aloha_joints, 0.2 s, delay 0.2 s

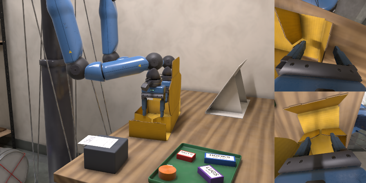R joints -23 6 97 0 -102 -75, 442 -65 86, 1 0 -100, -99 -14 -1, 67. L joints 14 -6 101 8 -96 -6, 394 264 41, 2 -14 -99, -13 98 -14, 94. Torso joints 770. Base. Camera 851 -1165 454, -39 89 -23, 91 41 1
[0.251, -0.099, 1.764, 0.141, -1.678, -0.102, 1.00, -0.395, 0.099, 1.687, -0.006, -1.778, -1.317, 0.71, 0.770, 0.000, 0.000, 0.000]

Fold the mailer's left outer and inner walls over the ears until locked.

[0.122, -0.098, 1.693, 0.141, -1.590, 0.017, 1.00, -0.394, 0.091, 1.658, 0.001, -1.750, -1.316, 0.72, 0.769, 0.000, 0.000, 0.000]
